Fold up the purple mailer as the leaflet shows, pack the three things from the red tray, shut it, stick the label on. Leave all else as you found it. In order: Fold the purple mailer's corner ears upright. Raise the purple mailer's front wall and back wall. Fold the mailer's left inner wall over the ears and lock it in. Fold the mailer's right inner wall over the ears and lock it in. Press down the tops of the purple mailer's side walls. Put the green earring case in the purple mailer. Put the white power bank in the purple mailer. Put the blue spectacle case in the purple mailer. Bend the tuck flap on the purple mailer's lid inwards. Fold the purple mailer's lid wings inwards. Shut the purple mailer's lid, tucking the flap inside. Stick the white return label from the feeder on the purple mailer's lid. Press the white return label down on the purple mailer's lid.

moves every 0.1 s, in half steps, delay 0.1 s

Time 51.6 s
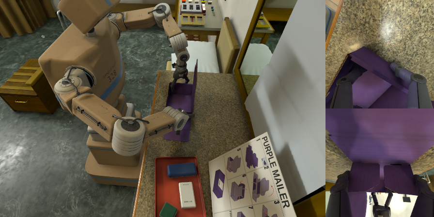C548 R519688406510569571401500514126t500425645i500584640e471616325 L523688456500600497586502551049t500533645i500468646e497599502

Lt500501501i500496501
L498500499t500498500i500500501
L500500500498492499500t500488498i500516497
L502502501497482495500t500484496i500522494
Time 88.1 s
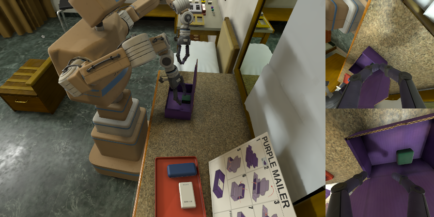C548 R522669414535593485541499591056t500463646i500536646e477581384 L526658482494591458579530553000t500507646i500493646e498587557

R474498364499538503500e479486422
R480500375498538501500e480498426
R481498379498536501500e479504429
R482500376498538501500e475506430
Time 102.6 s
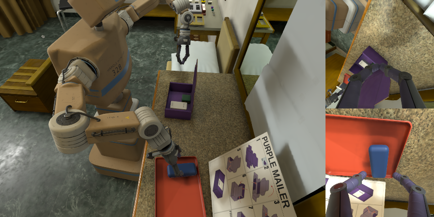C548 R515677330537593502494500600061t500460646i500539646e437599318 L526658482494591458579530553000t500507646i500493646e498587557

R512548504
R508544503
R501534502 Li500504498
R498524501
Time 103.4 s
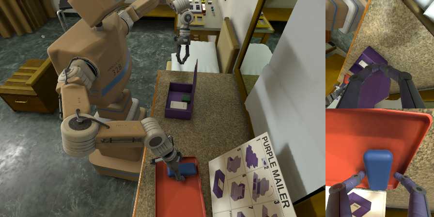C548 R517690331537593503493500600066t500458646i500541646e440605318 L526658482494591458579530553000t500507646i500494646e498587557

Rt500510500i500490500
R498496501500498500500t500512500i500488500
Rt500508500i500493500
Ri500494499
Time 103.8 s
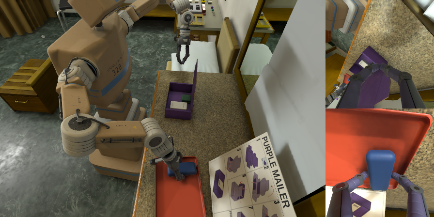C548 R517689331537593503493500600052t500466646i500534647e440604318 L526658482494591458579530553000t500507646i500494646e498587557

Rt500509498i500484496
Rt500516496i500475493
hold
Rt500518496i500475494 Li500503499
hold
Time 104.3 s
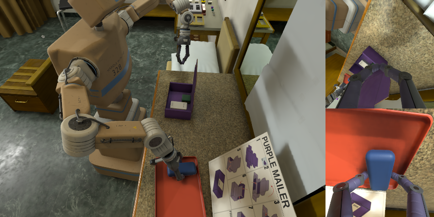C548 R517690331537593503492500600049t500467646i500532646e440605318 L526658482494591458579530553000t500507646i500493646e498587557

hold
R497488503i500474493
R497466503
R496440512500502500500
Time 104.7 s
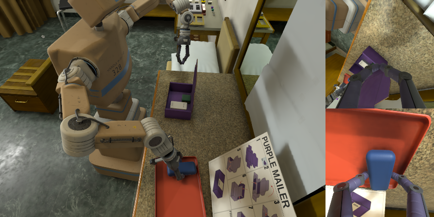C548 R517687331537593503492500600049t500467646i500533646e440603318 L526658482494591458579530553000t500507646i500493646e498587557

R491422533500504500500e498462507
R480418565500504500500e502454512
R463432604500506500500
R454450638500510500500
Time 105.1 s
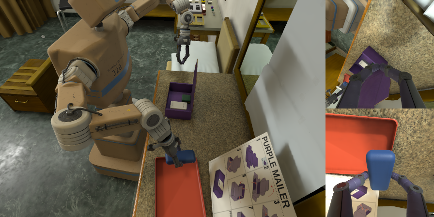C548 R513672343538593502496500600049t500467646i500533646e439596320 L526657482494591458579530553000t500507646i500493646e498587557

R456462663500510500500
R468474669501510502500e595440581
R491484671501510502500e614440613
R509494668501510502500e617454637
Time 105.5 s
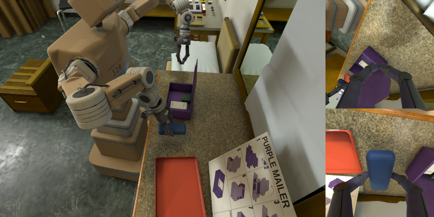C548 R507666377538592498504501600049t500467646i500533646e456584335 L526658482494591458579530553000t500507646i500493646e498587557

R517498667501510502500e605472650
R522498663503510501500e584484656
R527502653503508501500e558488656
R532506633502508499500e536492643
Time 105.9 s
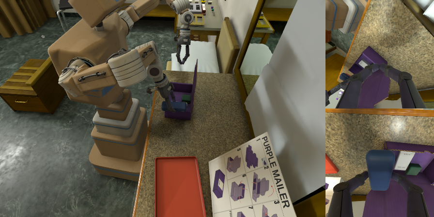C548 R511667406537593495511501599049t500467646i500533646e471580359 L526658482494591458579530553000t500507646i500493646e498587557

R537510601501506497500e523506611
R532510567501504497500e515516573
R519506531
hold
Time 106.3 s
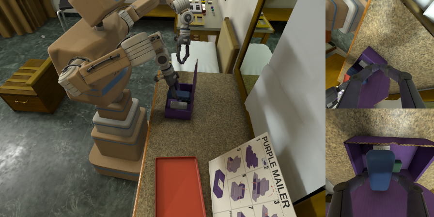C548 R519669426537593494515501599049t500467646i500533646e477580385 L526658482494591458579530553000t500507646i500493646e498587557

hold
hold
hold
hold
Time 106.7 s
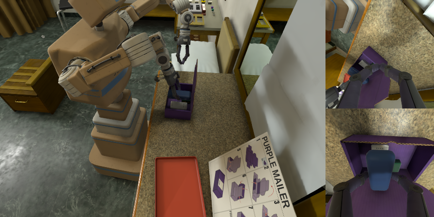C548 R519669426537593494515500599049t500467646i500533646e477580385 L526658482494591458579530553000t500507646i500493646e498587557

R498498494
R497498493
hold
hold
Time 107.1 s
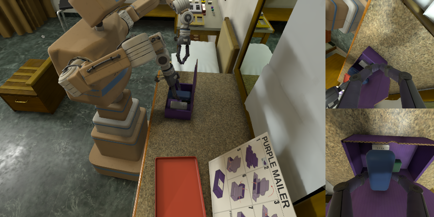C548 R519669425537593494515500599049t500467646i500533646e477580384 L526658482494591458579530553000t500507646i500493646e498587557

R497500499
R501514497
R507532497500498500500
R506548498
R501554497
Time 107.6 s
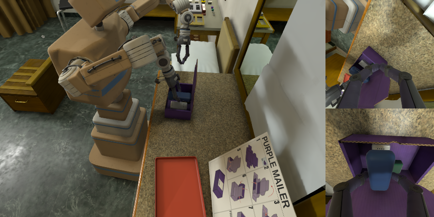C548 R520673425537593494514500599049t500467646i500533646e478583384 L526658482494591458579530553000t500507646i500493646e498587557

R499544496
R501530497
R502518499
R502510499
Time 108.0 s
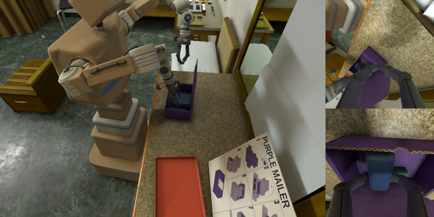C548 R521683425537593494514500599049t500467646i500533646e481590385 L526658482494591458579530553000t500507646i500493646e498587557

hold
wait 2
Rt500509498i500487497
Rt500500499i500499500 Li500504499
Rt500498500i500502500
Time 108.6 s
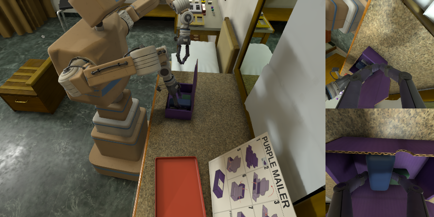C548 R521685425537593495514500599050t500467646i500533647e482591385 L526658482494591458579530553000t500507646i500493646e498587557

Rt500496500i500504500 Li500504498
Rt500496500i500504500
hold
R497498499
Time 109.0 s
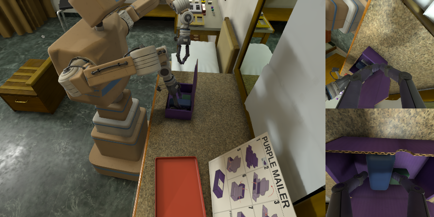C548 R521684425537593495514500599058t500462646i500537647e482591385 L526658482494591458579530553000t500507646i500494646e498587557

hold
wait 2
R497482499
R497458499
R492434497501496497500e481452484 L501474491493506494500
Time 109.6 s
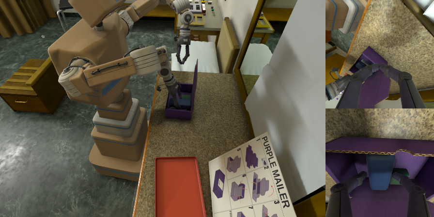C548 R521682425537593495514500599060t500461645i500538647e481589385 L526658482494591458579530553000t500507646i500494646e498587557

R483422489504486494500 L509434479483518483500
R474424467508472488500 L515406466475528473500e481478512
R469442431512456480500 L516404459471532470500e484480508
R467456403515446477500t500499501 L519414454470532471500
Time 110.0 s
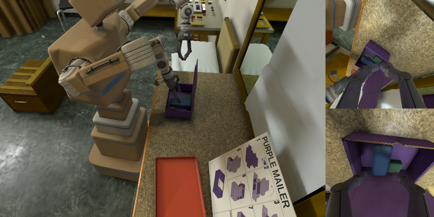C548 R518668421543590504499496600060t500461645i500538647e473579367 L529644477499585447589525538000t500507646i500494646e494583559

R469466396515444477500 L518428452470532473500
R481472400515446477500 L517444450473528474500
R498474400514444475500 L517456449476524477500
R514476402514444475500 L516464442479522478500i500503499
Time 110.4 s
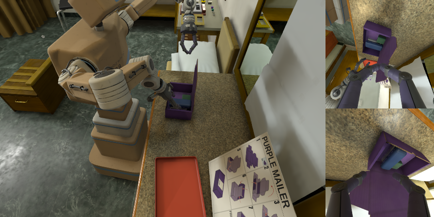C548 R513661403550581529464489593061t500460646i500538647e458585336 L533631468500574433598513516000t500507646i500494646e494583559

R528476410516444475500 L517468438479520480500
R539478423516444475500e448544466 L515472434480520482500
R545482440515444473500 L515478432480520482500
R553484458515444473500 L516482430478520483500
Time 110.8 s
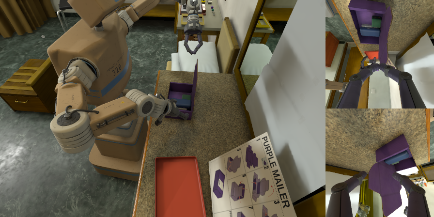C548 R520656384545566560425490566061t500461646i500538647e438601318 L537624453498563422600499497000t500507646i500493646e500585551

R559488471515442473500 L516486425478520481500
R549490481511456479500 L509492441483514485500
R523492493504478488500 L502496471
L496496495
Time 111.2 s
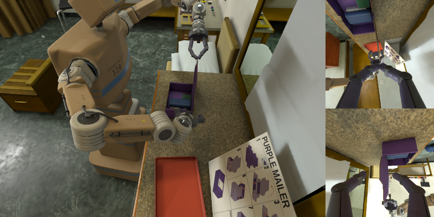C548 R530654378529553579406499535061t500461646i500538647e449603323 L540622439495553415598487486000t500507646i500493646e504589543

hold
hold
hold
R501498502 L499498503
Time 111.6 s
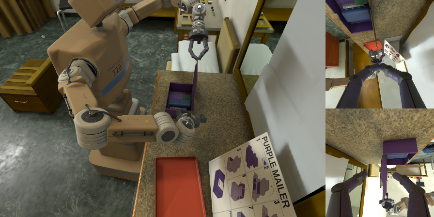C548 R530654378530553579406500535061t500461646i500538647e449603323 L540622439495553415598486486000t500507646i500493646e504589544

R500498504 L499498503
R500498506
hold
hold
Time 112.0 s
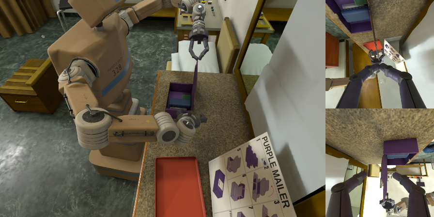C548 R531654379530553579406500535061t500461646i500538647e449603323 L540622439495553415598486486000t500507646i500493646e504589544

hold
Rt500505500i500495500 L497510503
L495524504
Rt500505500i500495500 L497528503
Rt500505500i500495500 L497520503
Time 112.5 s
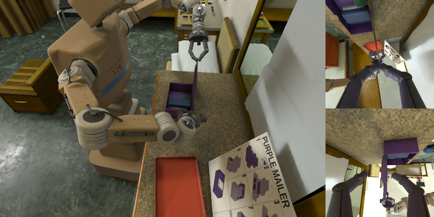C548 R531654379530553579406500535054t500464646i500535647e449603323 L540625439495553415598486486000t500507646i500493646e505590544

Rt500506500i500495500 L497514503
Rt500506500i500495500 L497512503499500498500
Rt500506500i500495500 L489508504498500490500e497500510
Rt500506500i500495500 L477506507497500482500t500493497i500510495
